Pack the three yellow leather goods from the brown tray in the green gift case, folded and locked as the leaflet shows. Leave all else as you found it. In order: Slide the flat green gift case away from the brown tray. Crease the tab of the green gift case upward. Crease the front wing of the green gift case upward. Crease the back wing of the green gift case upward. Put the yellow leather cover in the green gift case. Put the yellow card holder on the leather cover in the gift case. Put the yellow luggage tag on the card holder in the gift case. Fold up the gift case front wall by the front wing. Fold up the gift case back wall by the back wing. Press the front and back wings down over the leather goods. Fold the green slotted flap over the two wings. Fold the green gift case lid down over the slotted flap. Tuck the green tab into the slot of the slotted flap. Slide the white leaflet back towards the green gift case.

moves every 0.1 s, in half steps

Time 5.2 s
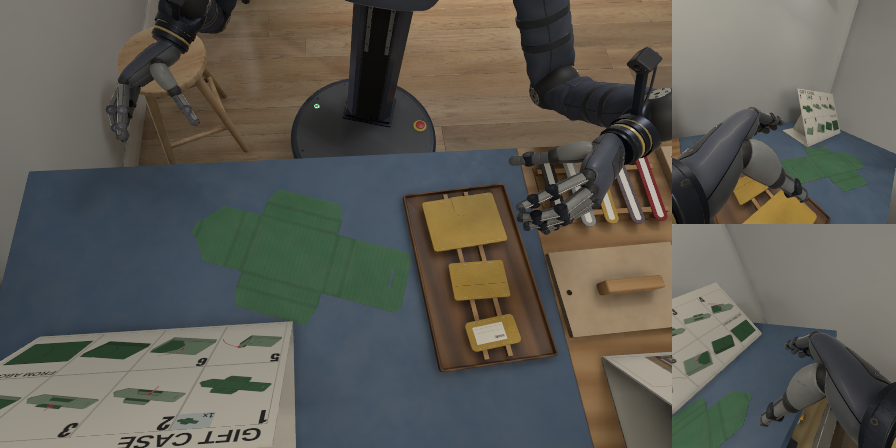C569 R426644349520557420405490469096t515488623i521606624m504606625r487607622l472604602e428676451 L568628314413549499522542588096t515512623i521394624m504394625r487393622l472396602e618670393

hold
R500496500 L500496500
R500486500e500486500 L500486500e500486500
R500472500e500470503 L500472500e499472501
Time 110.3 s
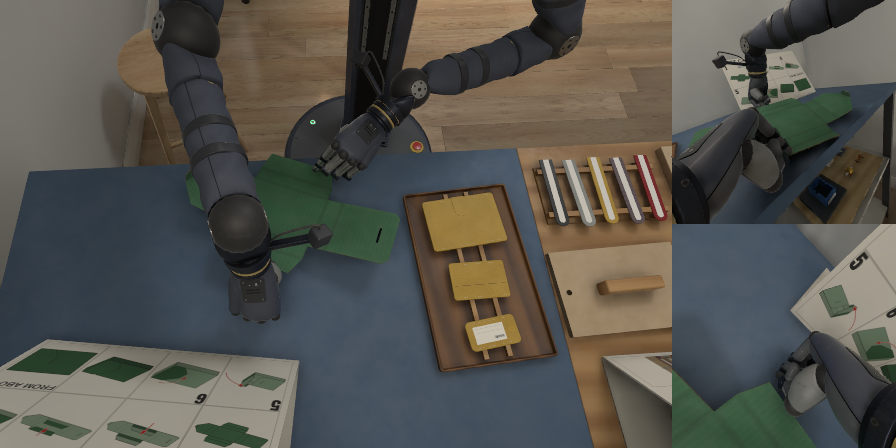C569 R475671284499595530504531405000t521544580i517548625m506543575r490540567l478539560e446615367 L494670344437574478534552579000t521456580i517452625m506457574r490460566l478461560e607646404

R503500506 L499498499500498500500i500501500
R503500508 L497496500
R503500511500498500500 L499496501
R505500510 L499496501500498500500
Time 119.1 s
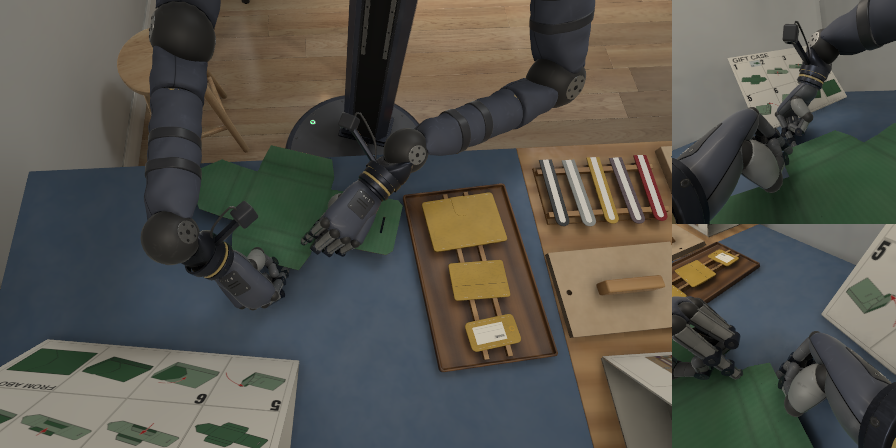C569 R479672293535583544545526415000t521544580i517548625m506543575r490540567l478539560e443617370 L490663303438574475529552581000t521456580i518452625m506457574r490460566l478461560e599642373

L500504492e496500496
Le500502503
hold
L500500500
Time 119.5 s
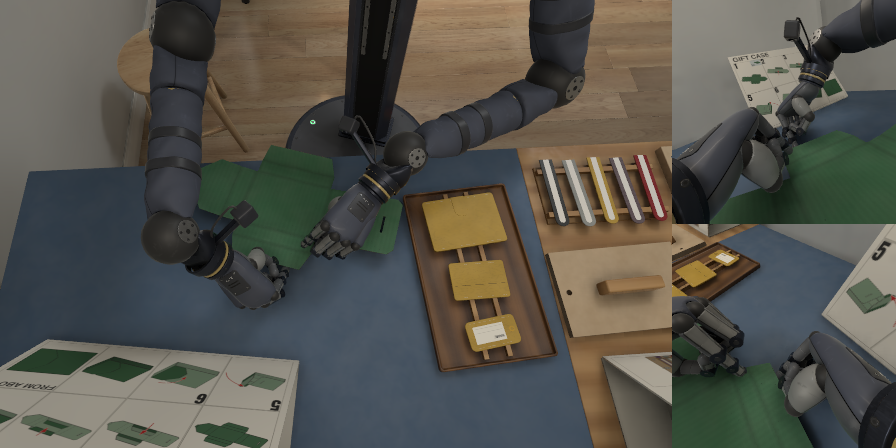C569 R479672293535583544545526415000t521544580i517548625m506543575r490540567l478539560e443617370 L490664303438574475529552581000t521456580i518452625m506457574r490460566l478461560e598642372

L500502500
R500500500 L505514510500498500500
L508526518500496500500
L505528515
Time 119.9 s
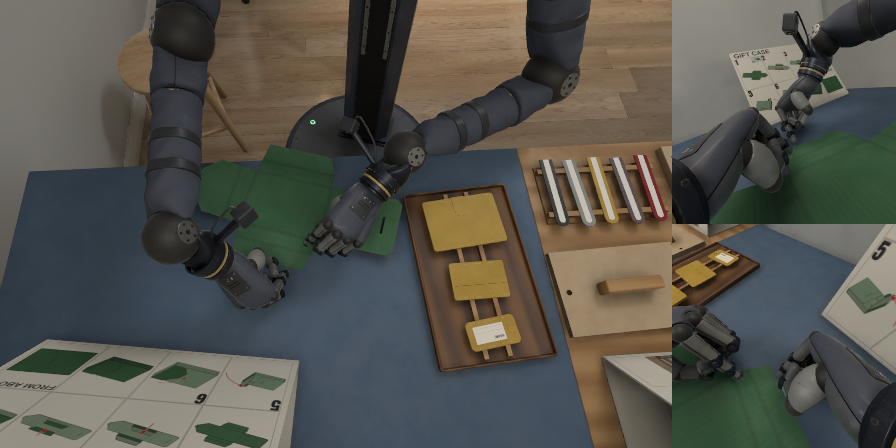C569 R479672293535583544545526415000t521544580i517548625m506543575r490540567l478539560e443617370 L491667305438574474528552581000t521456580i518452625m506457574r490460566l478461560e598644376

L503524508
R501500501 L502518504
L500510500
R499502504 L500506500
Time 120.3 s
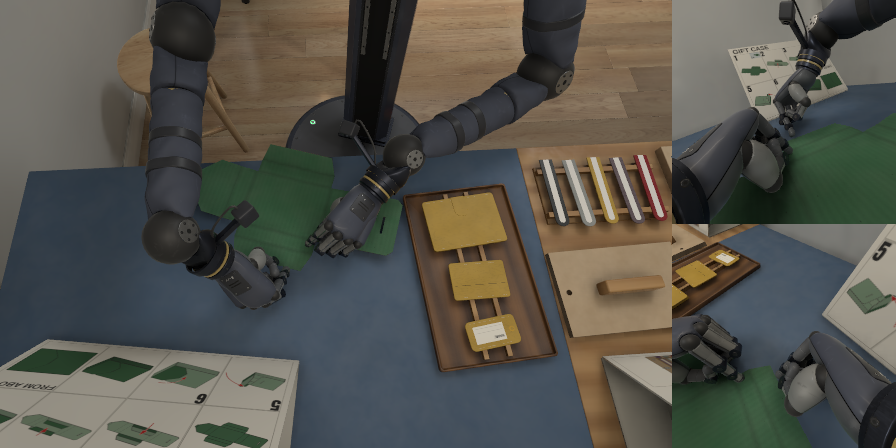C569 R479672293535583544545526415000t521544580i517548625m506543575r490540567l478539560e443617370 L491671306439574474528552581000t521456580i518452625m506457574r490460566l478461560e597645379

R500502506 L499506501
L499510501500498500500
R502500504 L500512500
R502498504 L501512499
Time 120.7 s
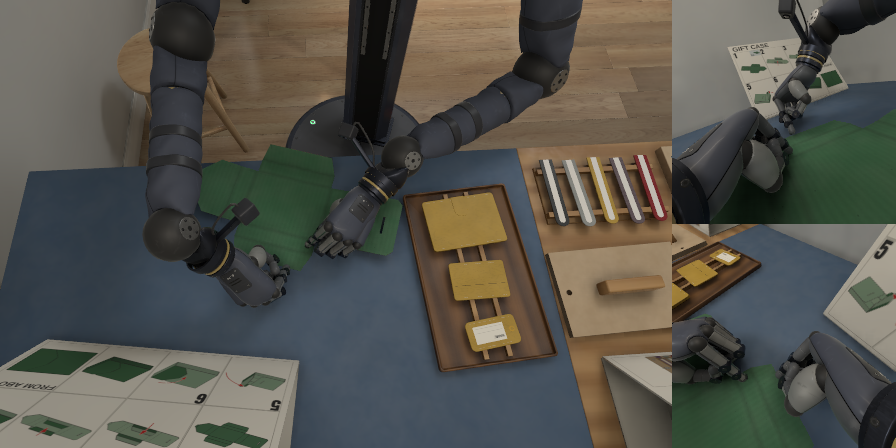C569 R479672294535583544545526415000t521544580i517548625m506543575r490540567l478539560e443618371 L491673306439574473527552581000t521456580i518452625m506457574r490460566l478461560e596646381

R502500504 L501510499
L500512500
Li499500500
hold
L501512499501500499500i499501500
hold
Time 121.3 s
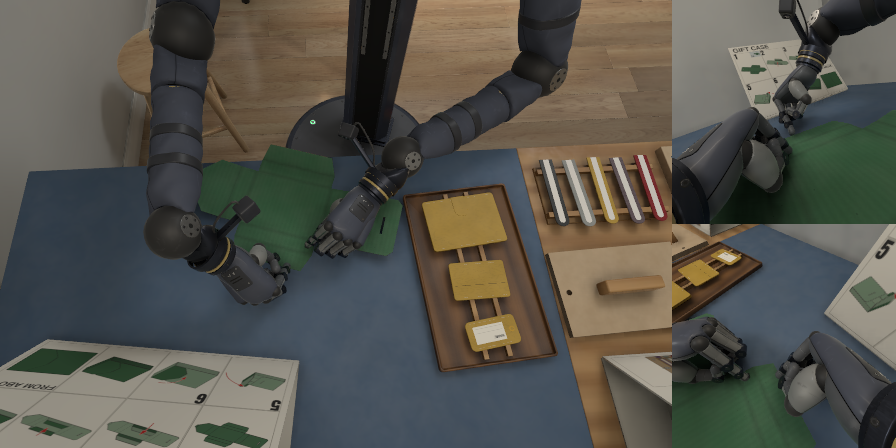C569 R479672295535583544545526415000t521544580i517548625m506543575r490540567l478539560e442619371 L491673306438573473527553581000t521456580i517451625m506457574r490460566l478461560e595647381

L501512499
Li500502499
hold
L501512499i500501500
R500502497 Li499500500
hold
Li500503499
Li500504499
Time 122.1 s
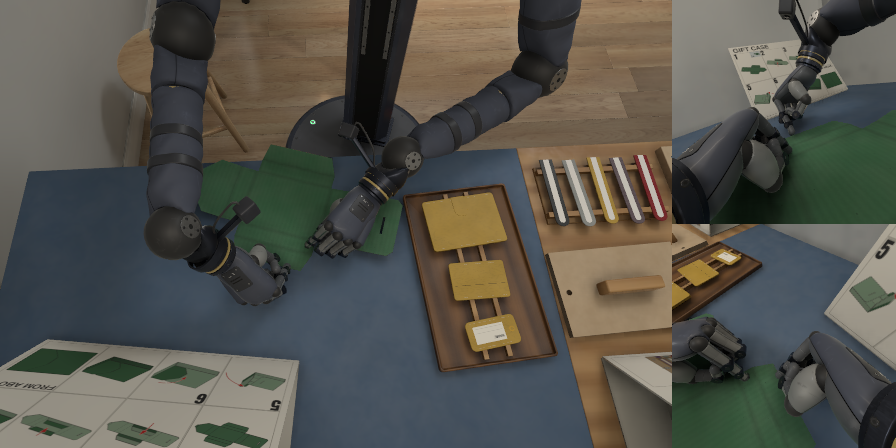C569 R479672295535583544545526415000t521544580i517548624m506543575r490540567l478539560e443618371 L491673307438573473527553581000t521456580i517451625m506457574r490460566l478461560e595647381

R499488499 L501498499
R500468500500502503500e480494504 L501476499
R502454507501504511500e469498510 L504456522e525490490
R504450522500510527500 L507452563i500499500e532496521
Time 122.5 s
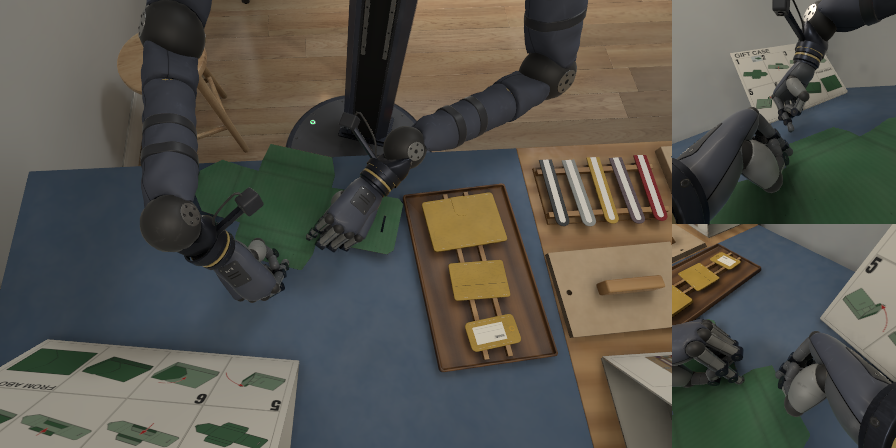C569 R479665295531585543541529414000t521544580i517548624m506543575r490540567l478539560e439618372 L491667310439574473527552581000t521456580i518455624m506457574r490460566l478461560e598645380

R509454535499514537500 L510460596e529504554
R510456536497514538500 L512466606e526508572
R507470525499510531500 L510478604e518508578
R503486508 L506494597500498500500e511506583
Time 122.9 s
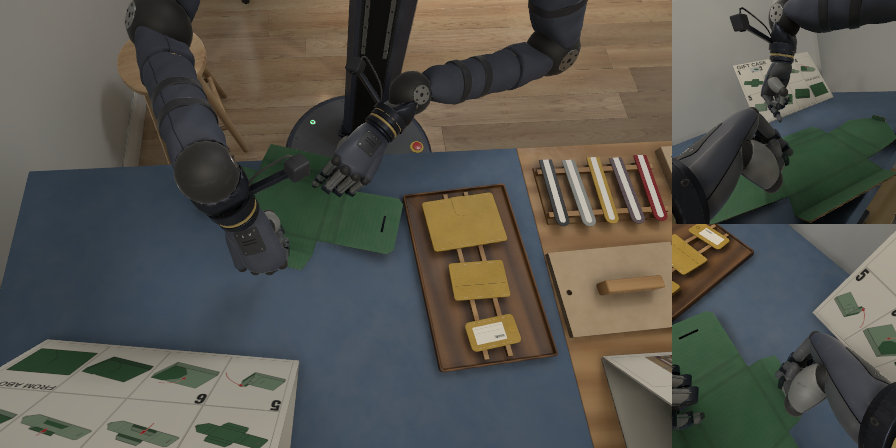C569 R480657302512591540525536410000t521544580i517548624m506543575r490540567l478539560e433618375 L494660333439574473527552581000t521456580i518455624m506457574r490460566l478461560e604647394

L498506591
R500500500 L494516587
L495516568
L499508531
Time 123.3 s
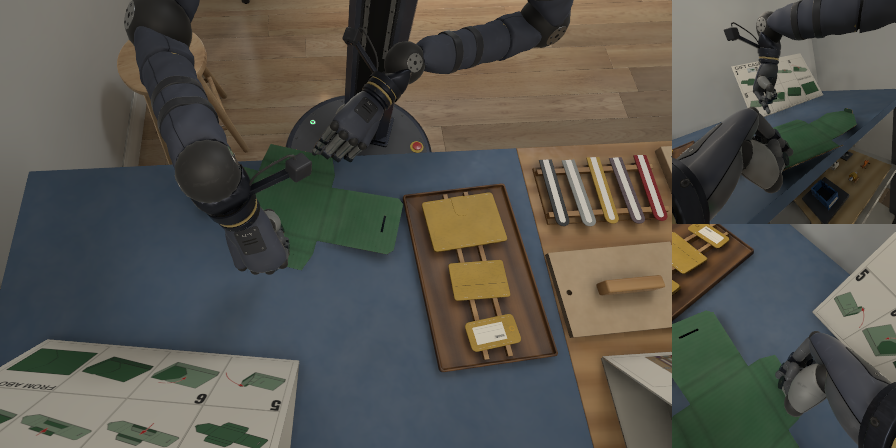C569 R480657302512591540525536410000t521544580i517548624m506543575r490540567l478539560e433618375 L493663349439574472526552581000t521456580i518455624m506457574r490460566l478461560e604647412

hold
L500502497
hold
Rt500500502i500503501
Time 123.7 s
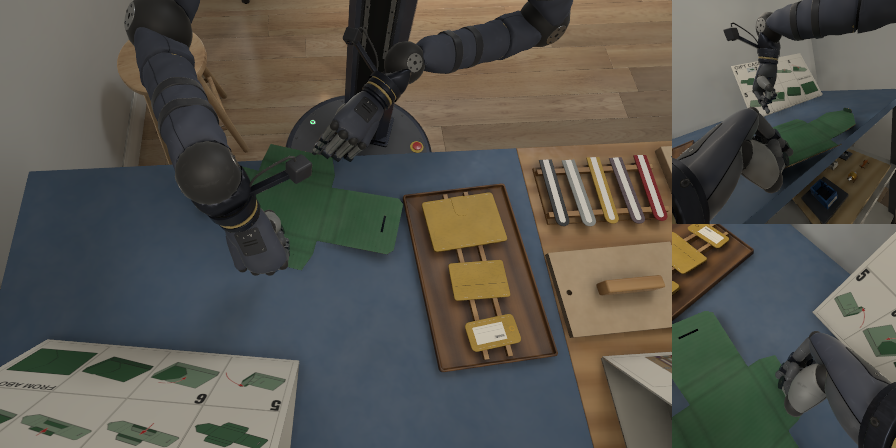C569 R480657302512591540525536410000t521544580i517548624m506543575r490540567l478539560e433618375 L493663349439574472526552581000t521456580i518455624m506457574r490460566l478461560e603647413

Rt499498518i498517504
Rt496481538i497538503
Rt495458541i498548500l501500500
Rt495448525i500542496
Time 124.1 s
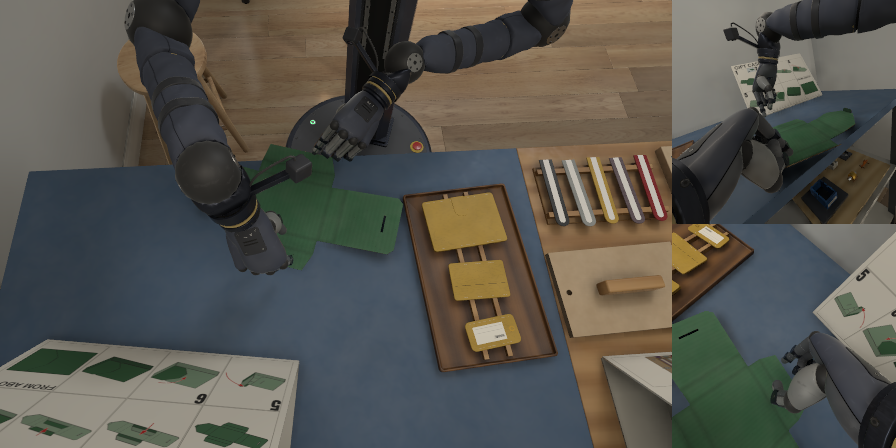C569 R480657302512591540525536410033t517518623i515587628m506543575r490540567l478539560e433618375 L493663349439574472526552581000t521456580i518455624m506457574r490460566l478461560e603647413

Rt497462507
Rt499481498
Rt500493498
hold
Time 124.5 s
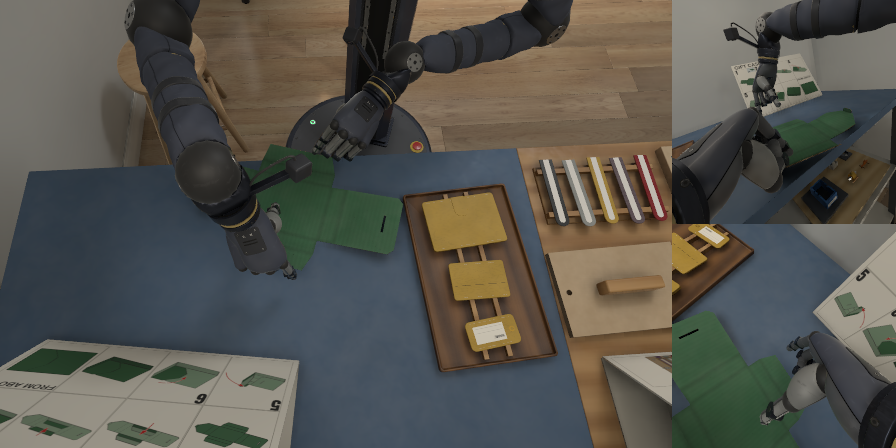C569 R480657302512591540525536410071t515489623i515606624m506543575r490540567l478539560e433618375 L493663349439574472526552581000t521456580i518455624m506457574r490460566l478461560e603647413

hold
R500504497t500506501i500494502 L501510501
R498506493t500515501i500484500 L500520503
R498508493t500515499i500483498 L500520506
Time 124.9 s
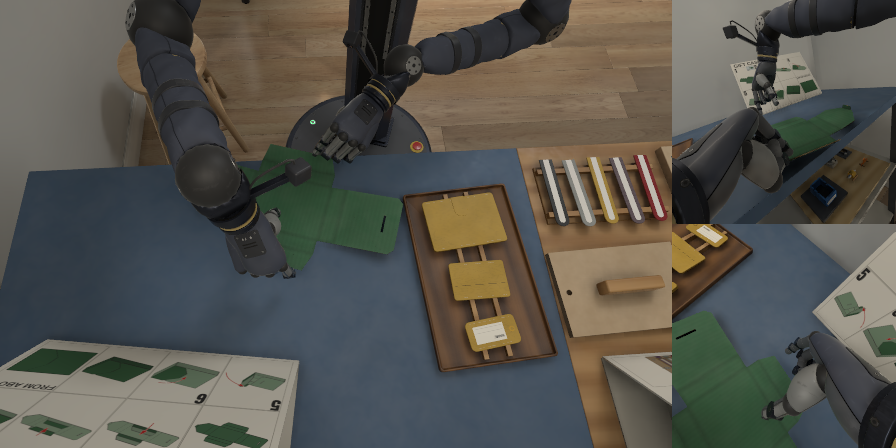C569 R480658301512591540525536410055t515498624i515594625m506543575r490540567l478539560e434618375 L493666349439574473526552581000t521456580i518455624m506457574r490460566l478461560e603647415

R498508493t500512494i500488494 L502514507
R498508493t500511488i501488483 L503512508
R498506493t500511485i500489486 L502512507
R498508493t500507491i500496494 L502512507
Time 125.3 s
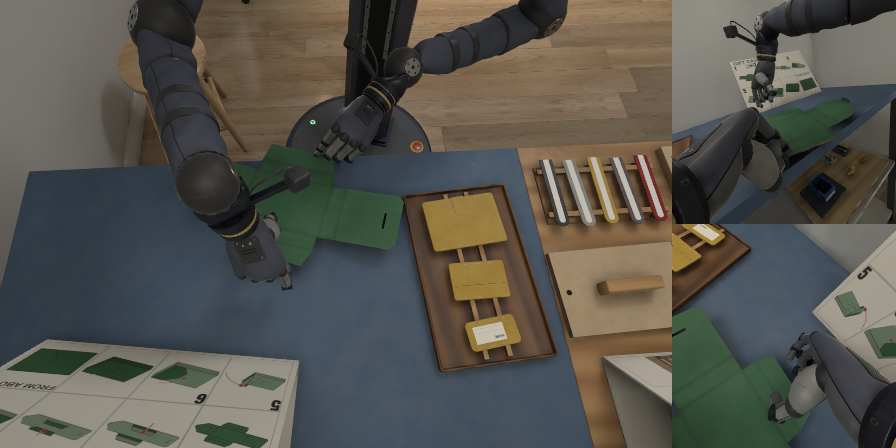C569 R479660299512591540525536410032t516514611i516577609m506543575r490540567l478539560e435617374 L494669351439574472526552581000t521456580i518455624m506457574r490460566l478461560e603646418

R497508492t500509495i500495499m500500498r500500498l501500499 L500512506i499498501
Rt500502497i500499498m500500499r500500499l501500500 L500508503i499497501
Rt500506499i501493497m500500499r500500499l500500499
Rt501516495i503484492m501500497r500500497l500500498
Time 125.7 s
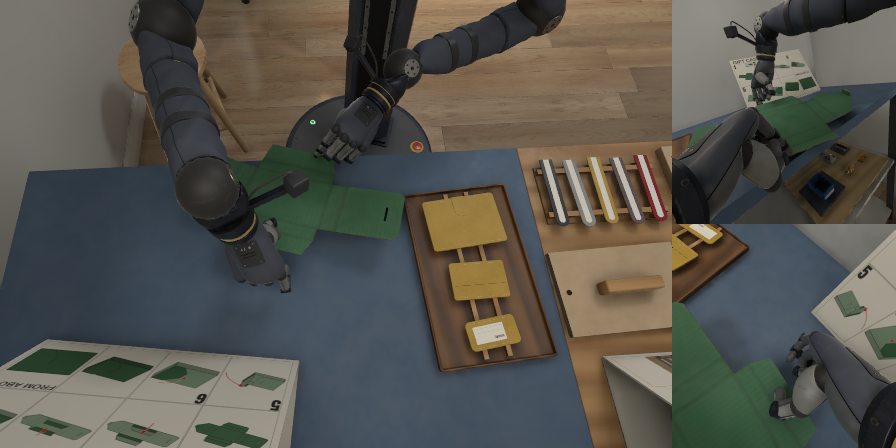C569 R479661298512591540525536410024t516520608i516573608m506543573r490540565l479539559e435617373 L494670352439574472526552581000t521456580i517454624m506457574r490460566l478461560e602646419

Rt500499499i500502500m500500501r500500501l500501500 Li500497501
Rr500500501l501500501
Rm500500502
Li499498501
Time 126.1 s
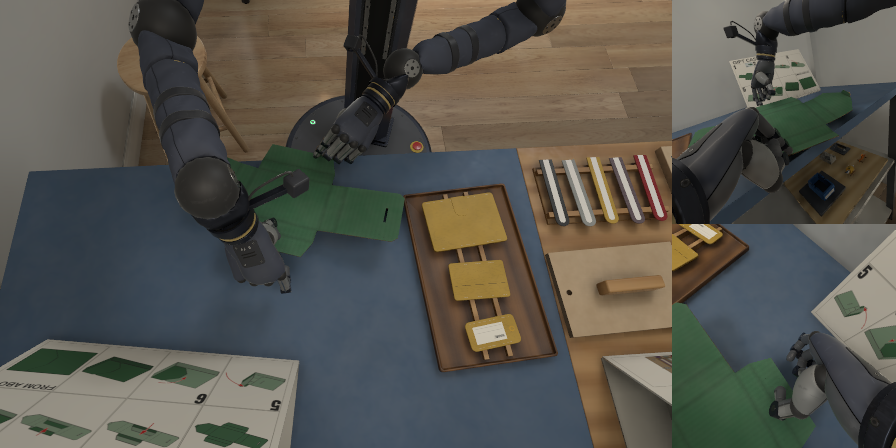C569 R479661298512591540525536410027t516518607i516576608m506543574r490540566l479539560e435617373 L494670352439574472526552581000t521456580i518452625m506457574r490460566l478461560e602646419

hold
hold
hold
hold
R501500501
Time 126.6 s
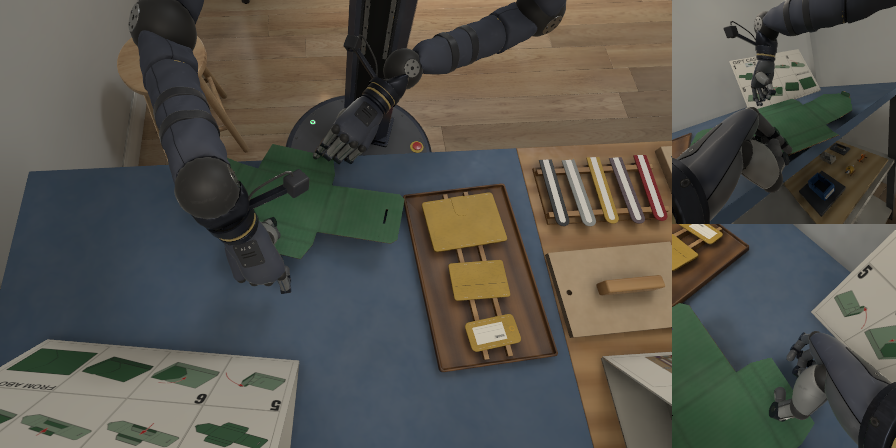C569 R479661298512591540525536410027t516517607i516577608m506543574r490540566l479539560e435617374 L494670352439574472526552581000t521456580i517450625m506457574r490460566l478461560e602646419

hold
hold
hold
R502514504
R505528510
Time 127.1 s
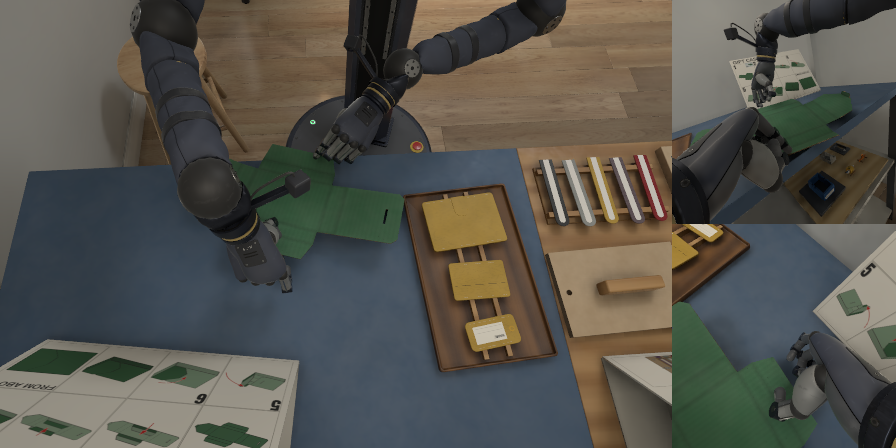C569 R480663299512591540525536410027t516517607i516577608m506543574r490540566l479539560e435618374 L494670352439574472526552581000t521456580i517450625m506457574r490460566l478461560e602646419

R505526515
R505512518 Li500501500
R504506522
R505502524 Li500502499
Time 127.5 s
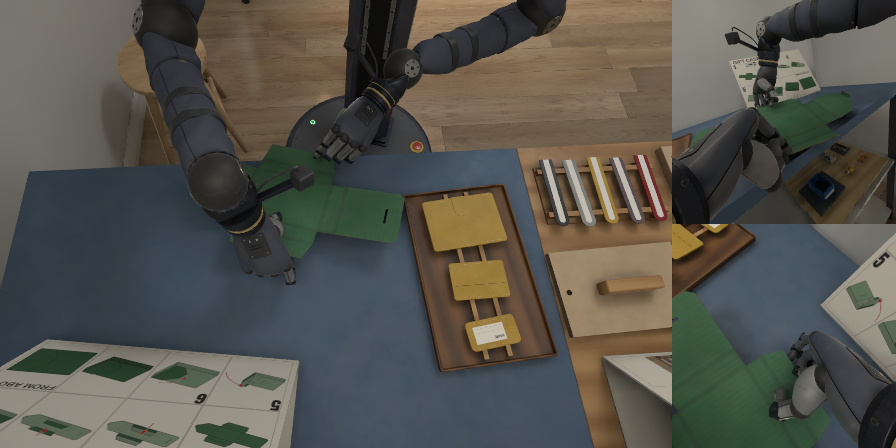C569 R481666303512591540525536410027t516517607i516577608m506543574r490540566l479539560e434621377 L494670352439574472526552581000t521456580i517451625m506457574r490460566l478461560e602646419

R507500522 Li500503499
R505500521 L500498500
R502500513 L500494500e505500488
L500488497i500499500e505502486
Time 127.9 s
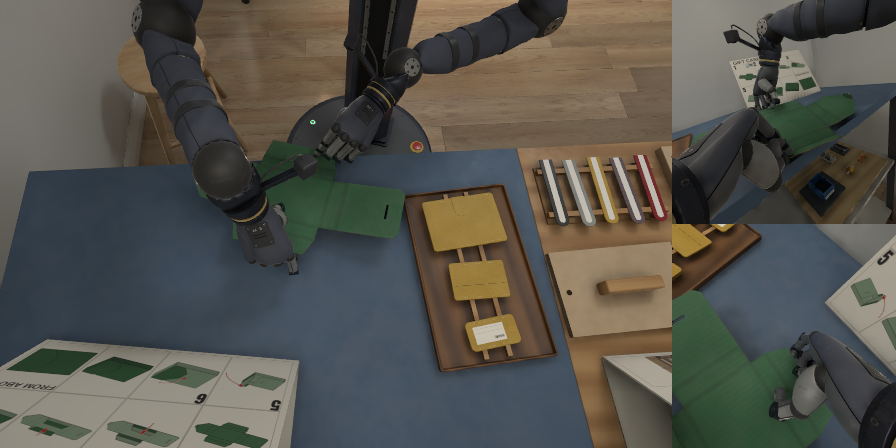C569 R481666307512591540525536410028t516517607i516577608m506543574r490540566l479539560e433623380 L494669351439574472526552581000t521456580i517453624m506457574r490460566l478461560e603646418

L498484493e501502487
L497480492e501502484
L497474494e503502481
L498466490e503502473
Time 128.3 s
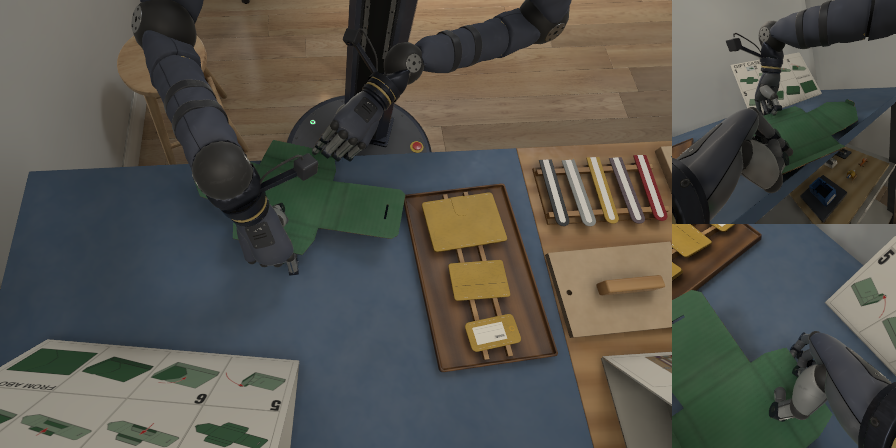C569 R481666307512591540525536410028t516517607i516577608m506543574r490540566l479539560e433623380 L493664350439574472526552581000t521456580i518455624m506457574r490460566l478461560e603647415

R501504499 L499464456e502504442
R500510497 L499468421e499504412
R500514494 L499478404e497500402
R500514494 L499488404e496494410
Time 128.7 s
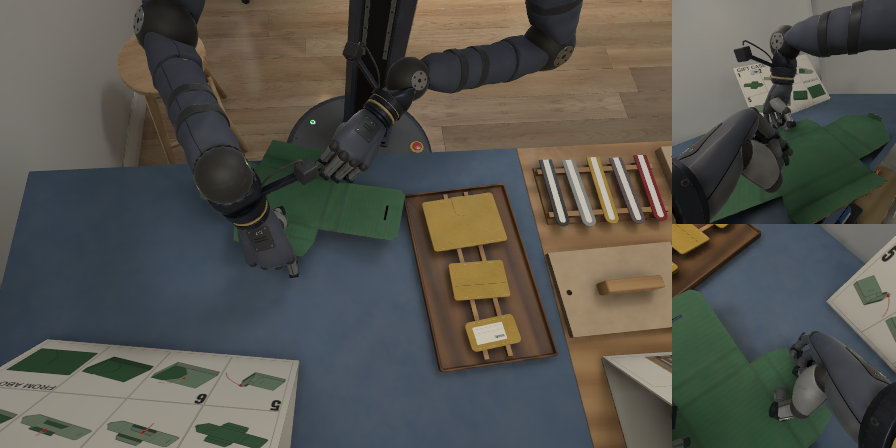C569 R482668306512591540525536410028t516517607i516577608m506543574r490540566l479539560e433623380 L493658333439574473526552581000t521456580i518455624m506457574r490460566l478461560e603647398

R500512497 L499498407e494490421
R497512500 L499508407e491488430
R499512499 L497512408e487488434
R500512497 L499512415e488488443
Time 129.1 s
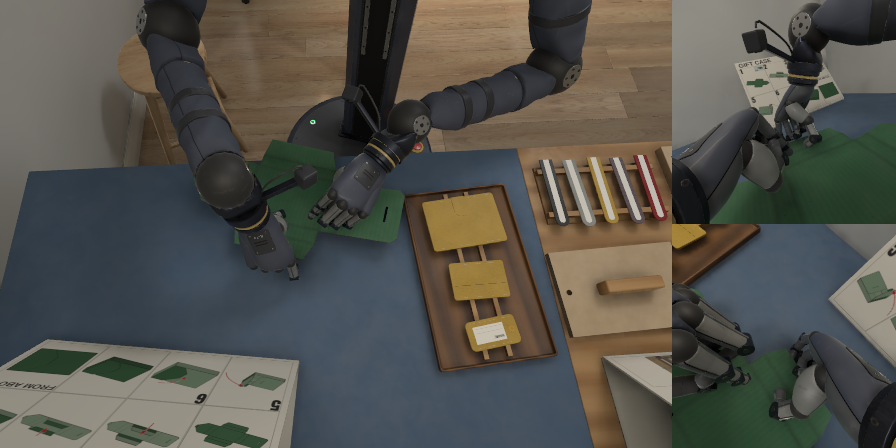C569 R481671306512591540525536410028t516517607i516577608m506543574r490540566l479539560e434624380 L492660312439574473526552581000t521456580i518455624m506457574r490460566l478461560e601645382

L501508449e493492466
L501502484e497496489
Le499500501
hold
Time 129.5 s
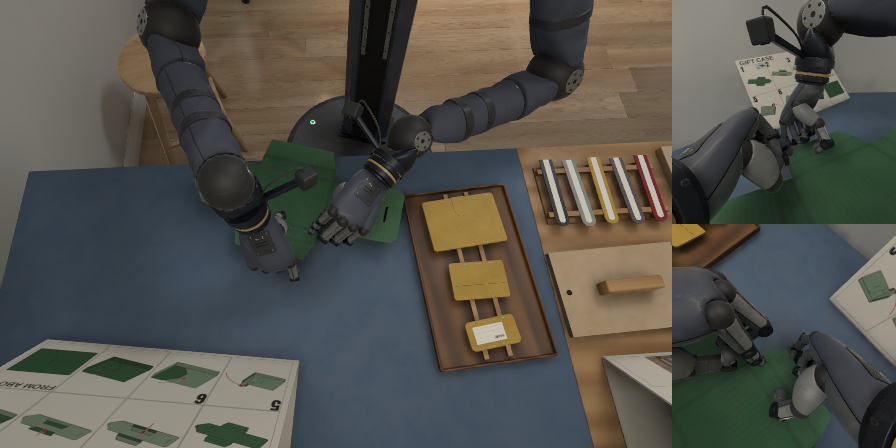C569 R481671306512591540525536410028t516517607i516577608m506543574r490540566l479539560e434624380 L492661308439574473526552581000t521456580i518455624m506457574r490460566l478461560e600644377

hold
hold
L502520507500498500500
L505536515
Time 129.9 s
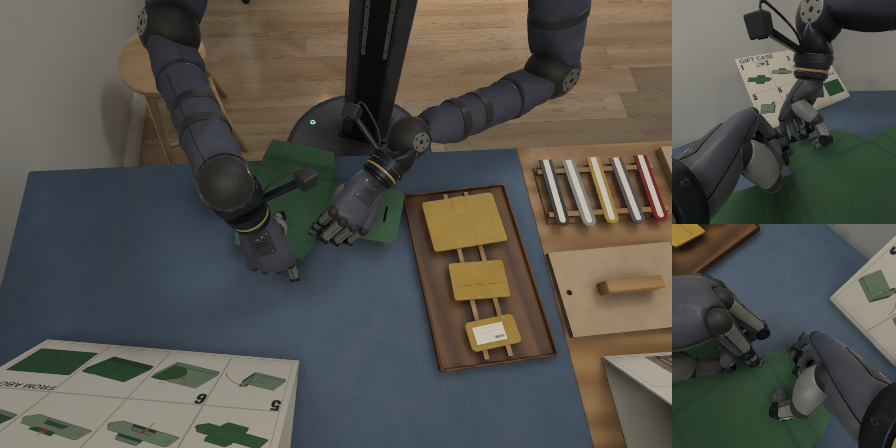C569 R481671305512591540525536410028t516517607i516577608m506543574r490540566l479539560e434624380 L493664309439574472526552582000t521456580i518455624m506457574r490460566l478461560e600644379

L505536513
L502526504
R500500503 L500518500
R500500506 L500514500
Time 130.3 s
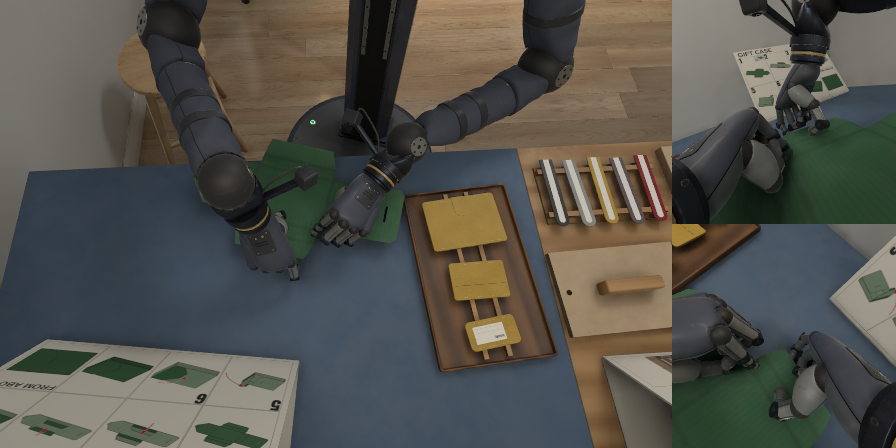C569 R481671306512591540525536410028t516517607i516577608m506543574r490540566l479539560e434624380 L493669310439574472526552582000t521456580i518455624m506457574r490460566l478461560e598646384

R500500508 L500512500
R502500507 L500510500
R502500507i500499499 L501510501
R503500508 L500510500
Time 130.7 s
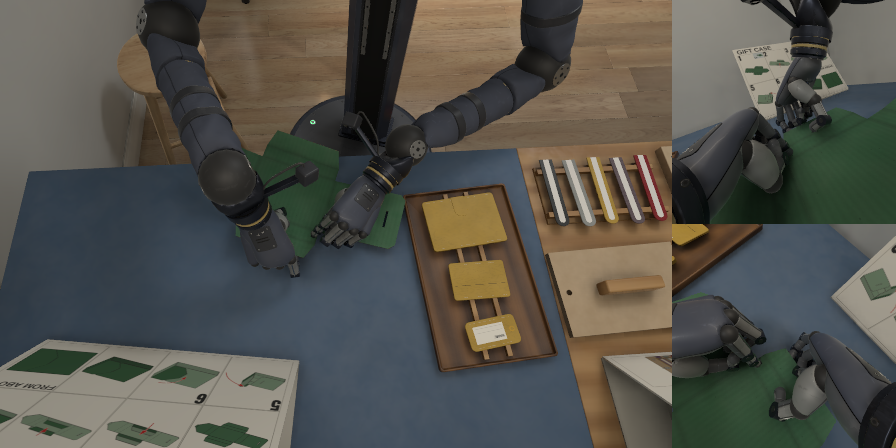C569 R482671308512591540525536410028t516517607i516577608m506543574r490540566l479539560e433625381 L493671310439574472526552582000t521456580i518455624m506457574r490460566l478461560e598647385

R503500508i500498499 L500512500i499497501e499502501
R502498507 L500512500e499502501
R502498504 L500514500i499496501e496502504
L501518499i499496501e495502506
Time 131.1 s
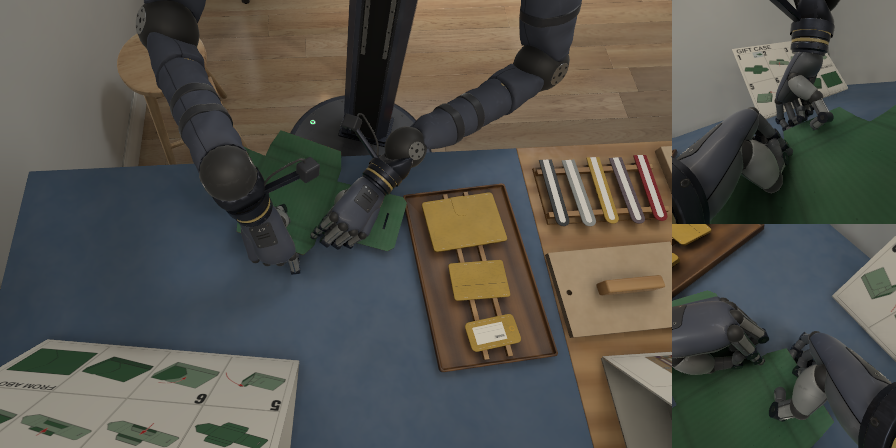C569 R482671309512591540525536410028t516517607i516577608m506543574r490540566l479539560e433625382 L493672310439574472525552581000t521456580i517454624m506457574r490460566l478461560e597647386

Le496502504
R501500499500500500500i500497500 Li499496501
R501500499 Li499495502
hold
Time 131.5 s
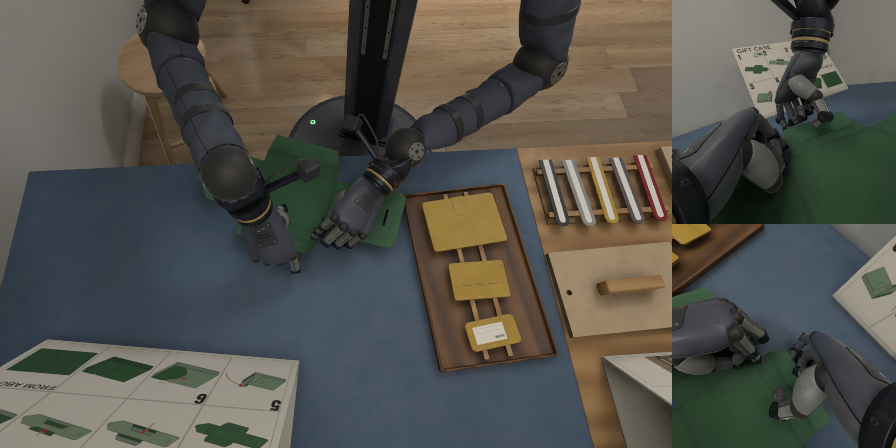C569 R482671309512591540525536410027t516517607i516576608m506543574r490540566l479539560e433625382 L493673310438574472525552581000t521456580i517453624m506457574r490460566l478461560e597647386

Ri500498499
hold
hold
hold
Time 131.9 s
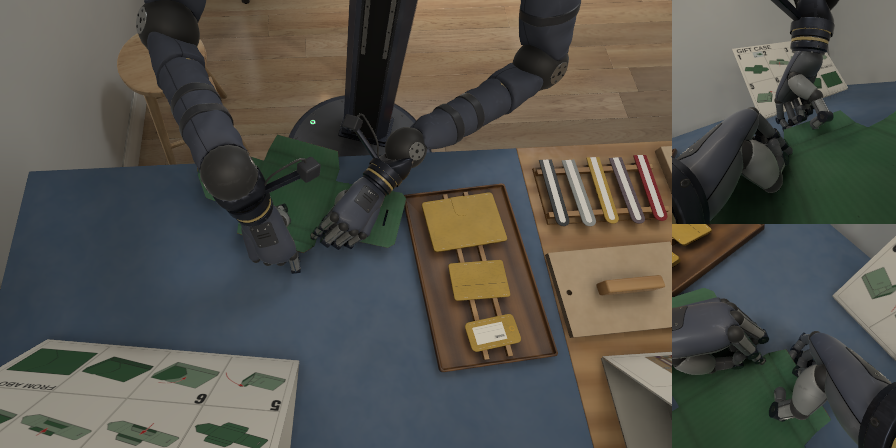C569 R482671309512591540525536410027t516517607i516576608m506543574r490540566l479539560e433625382 L493673310438574472525552581000t521456580i517453624m506457574r490460566l478461560e597647386

R500498503
R500494508
R501492511 Li499495501
R502492513
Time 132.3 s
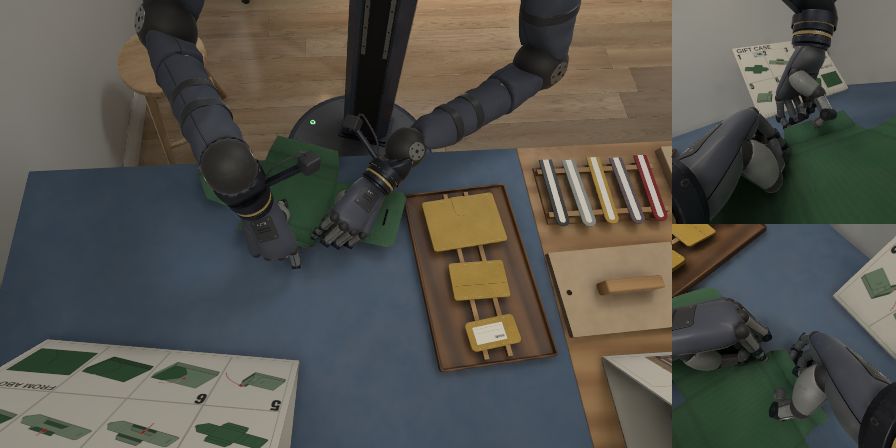C569 R482670311512591540525536410027t516517607i516576608m506543574r490540566l479539560e432626383 L493673310438574472525552581000t521456580i517453624m506457574r490460566l478461560e597647386

R503492514
R505494515 Li499494502
R505496515
R505498518
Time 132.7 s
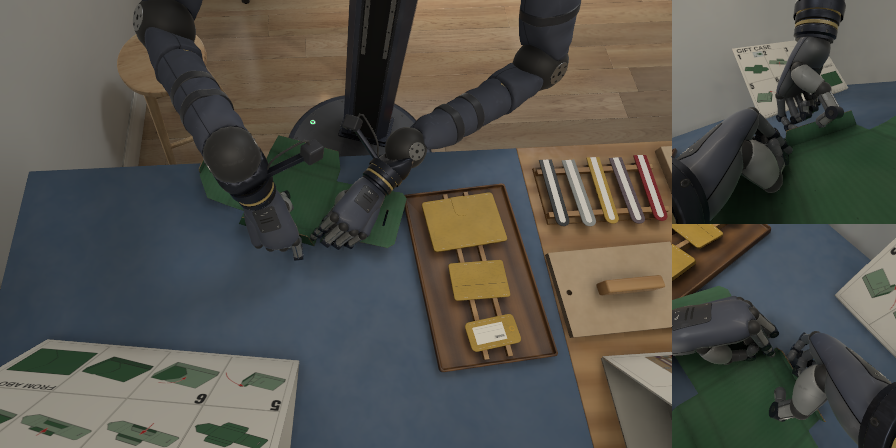C569 R483668315512591540525536410028t516517607i516577608m506543574r490540566l479539560e431627385 L493673310438574472525552581000t521456580i517450625m506457574r490460566l478461560e597647386

R505500518 L500512497i499496501
R505504515
R503504508 Li499498500
R500500503 Li499496501
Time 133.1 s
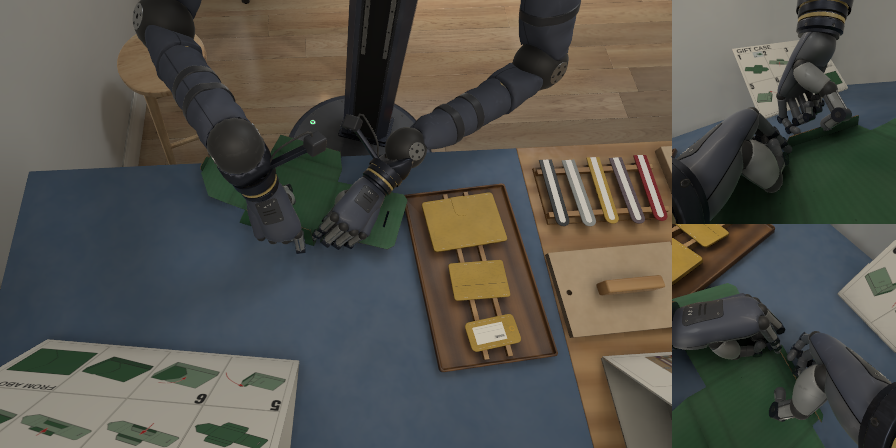C569 R484668317512591540524536410028t516517607i516577607m506543574r490540566l479539560e430628387 L493673310438573472525553581000t521456580i517449625m506457574r490460566l478461560e597647386

R500490497
R500478494 Li499495501
R498470493 Li499496501
R497472492 Li499499500
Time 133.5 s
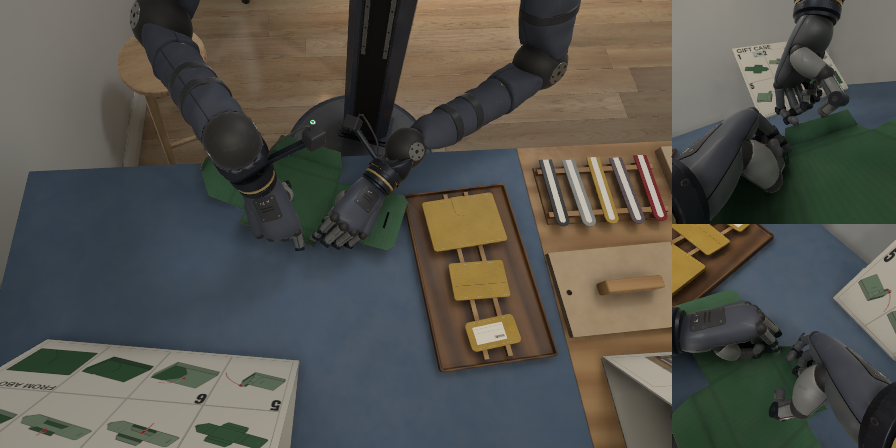C569 R484663316512591540525536410026t516517607i516575607m506543574r490540566l479539560e429626385 L493673310439574472525553581000t521456580i516446626m506457574r490460566l478461560e597647386

R498484493i500501501 Li500502499
R498494496 Li500503499
Li500504499
Ri500501500 Li500505499
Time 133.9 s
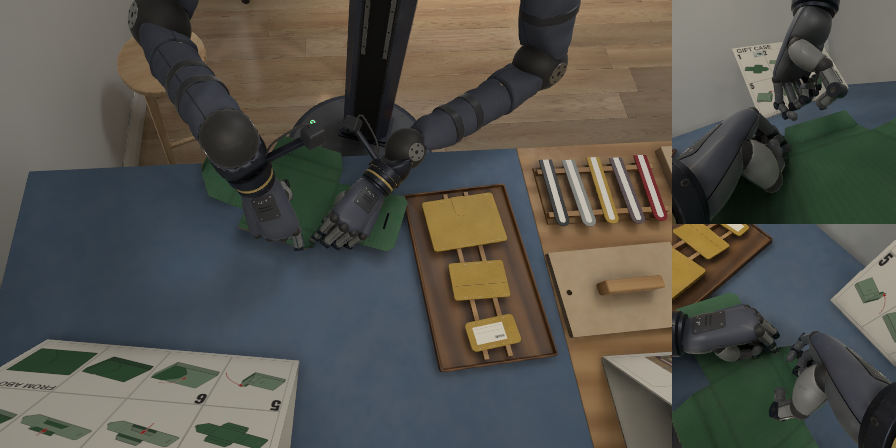C569 R484661316512591540525536410027t516517607i516575608m506543574r490540566l479539560e429625384 L493673310439574471525553581000t521456580i516447626m506457574r490460566l478461560e597647386

hold
hold
R500502497
Li501506498
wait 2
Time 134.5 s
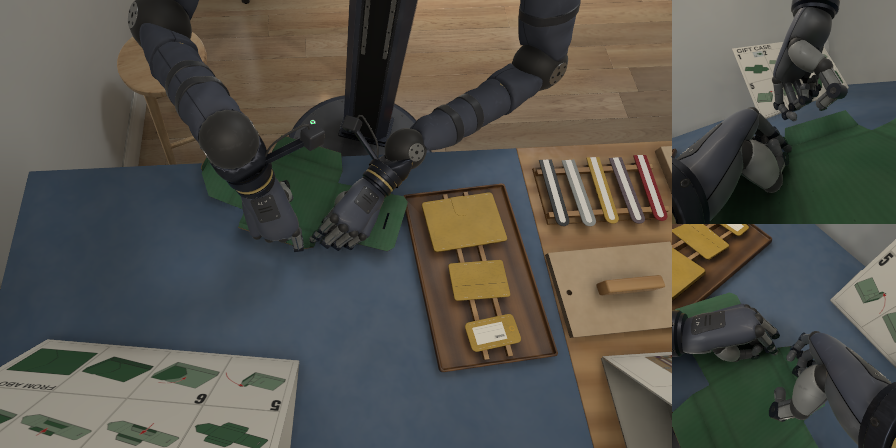C569 R484662316512591540525536410027t516517607i516576608m506543574r490540566l479539560e429625384 L493673310439574471525553581000t521456580i517448626m506457574r490460566l478461560e597647386

R492490506484512499500 Li501510497
R482480516469522499500 Li502511496
R476484527459528498500
R474496528455534496500 Li501508497
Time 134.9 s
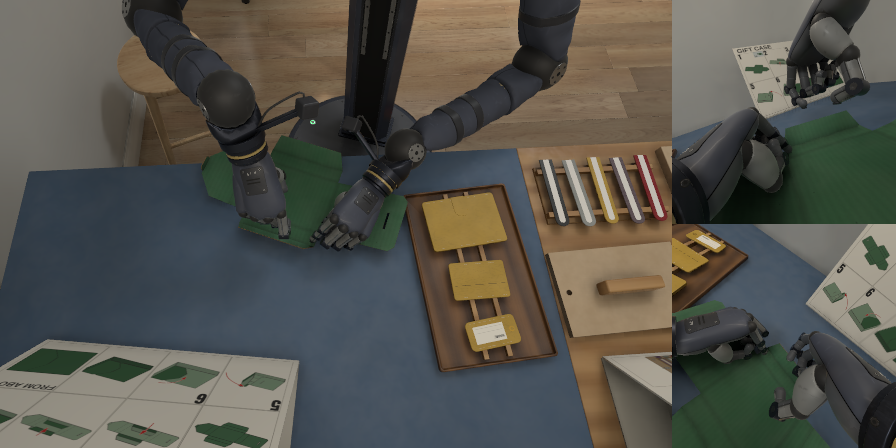C569 R480659319518597514508512401027t516517607i516576608m506543574r490540566l479539560e423629395 L493673310439574471525553581000t521456580i517449625m506457574r490460566l478461560e597647386

R476502529453536498500 Li501508497
R477502528453534498500 Li501509497
R477504528450534498500
R477506528450534498500
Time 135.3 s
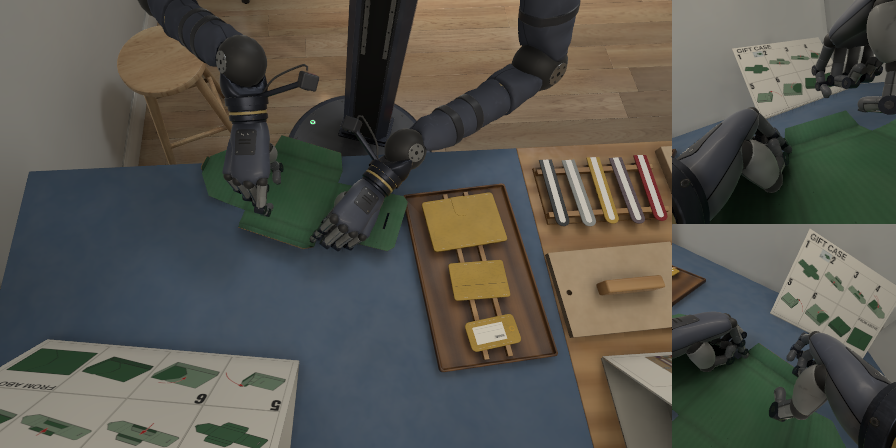C569 R474659323518594473482476405027t516517607i516576608m506543574r490540566l479539560e420638418 L493673310439574471525553581000t521456580i517450625m506457574r490460566l478461560e597647386

R477506528452534497500 Li502511496
R479506526452536497500e556536611
R480508525452536499500e574534606 Li502511496
R481508523455532499500e585528594
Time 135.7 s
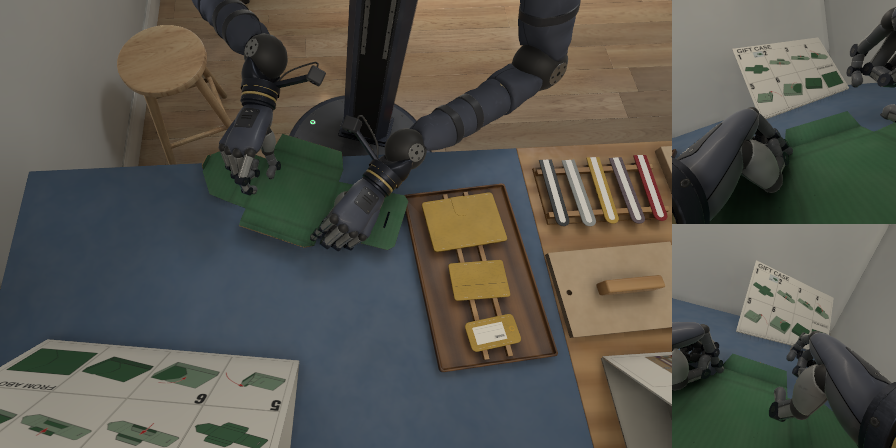C569 R469659328508578437459445427027t516517607i516576608m506543574r490540566l479539560e431645442 L493673310439573471525553581000t521456580i518453624m506457574r490460566l478461560e597647386

R489508517470520500500e561516558
hold
hold
hold
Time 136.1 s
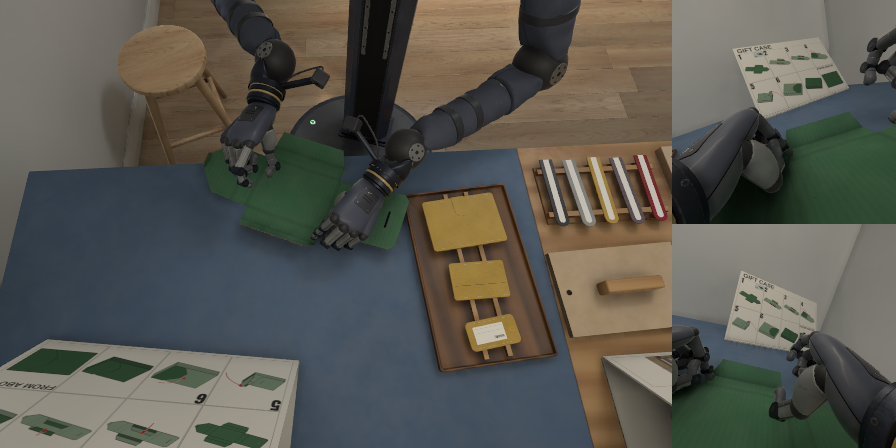C569 R468659329504572430455439435027t516517607i516576608m506543574r490540566l479539560e438647450 L493673310439574471525553581000t521456580i518455624m506457574r490460566l478461560e597647386

hold
hold
Li500506498
Rt501500500
Rt514507503i500507502m500500506r500500501
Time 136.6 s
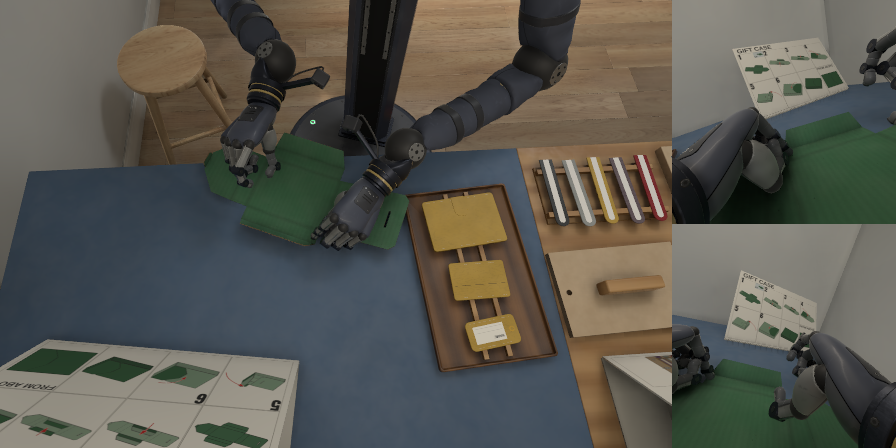C569 R468659329504572430455439435027t517517607i516576608m506543574r490540566l479539560e439647450 L493673310438573471525553581000t521456580i518455624m506457574r490460566l478461560e597647386

Rt538525501i501527509m498510531r500500517l500499504 Li500505498
Rt550545491i505551500m497553551r497527548l496507529
Rt539560475i506555487m498597529r491579546l487540544 Li500504498
Rt509562467i508535484m500598495r493598516l478576525
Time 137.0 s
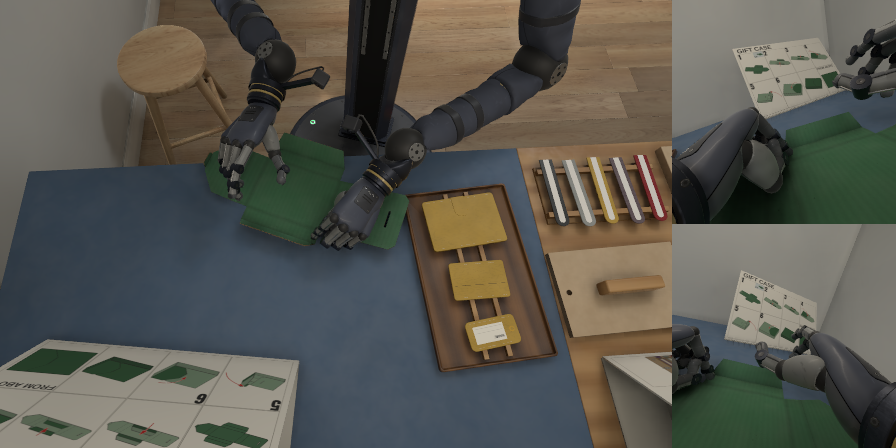C569 R468659329504572430455439435040t572569595i521633606m503614625r484588621l469557600e439647450 L493673310438573471525553581000t521456580i518455624m506457574r490460566l478461560e597647386

Rt493545472i507517488r496575487l481572500
Rt486524484i504504497m501513491l495545483
Rt491505499i499494507m500493506r500509493l501511492 Li500503499
Rt494487510i492464525m499452521r501481512l502497502
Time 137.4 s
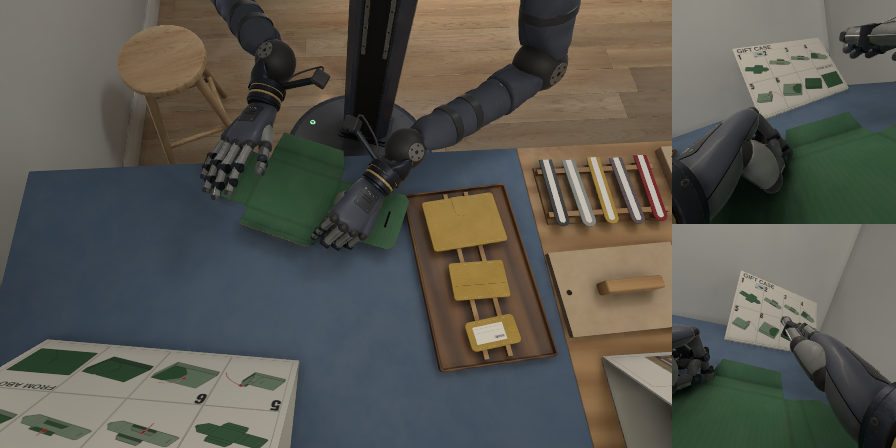C569 R468659329504572430455439435023t559601575i525637604m504642612r482640602l459617590e439647450 L493673310438573471525553581000t521456580i518455624m506457574r490460566l478461560e597647386

Rt489472515i490432528m500411500r504433515l506464515 Li500502499
Rt478459510i494424517m502411467r507405483l514430498
Rt468457497i499441502m503444452r506425450l516431470 Li500502499
Rt476469493i501469496l508458460 Li500503499
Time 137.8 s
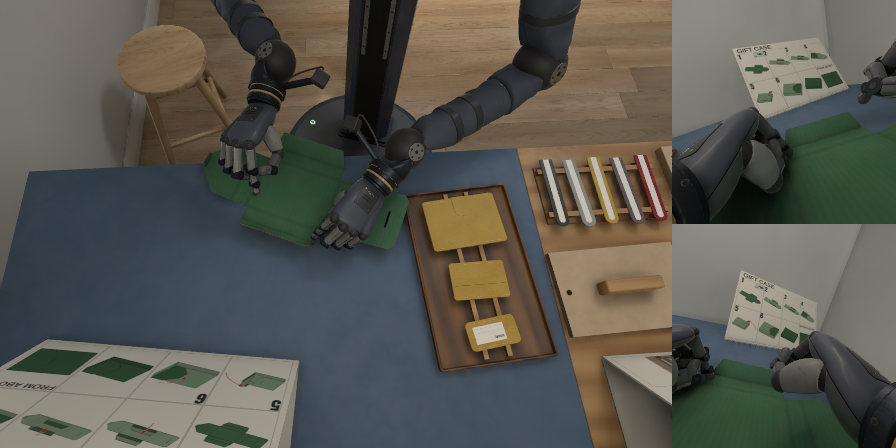C569 R468659329504572430455439435000t532557585i517555627m506545583r490541580l473542580e439647450 L493673310438574472525553581000t521456580i518454624m506457574r490460566l478461560e597647386

Ri501489497l505489470
Rt494494497m500499494r500500493 Li500502499
R499506499t498498498i501496499m500500496r500500498l501500495 Li499501499
R496530504t497499499i500499500
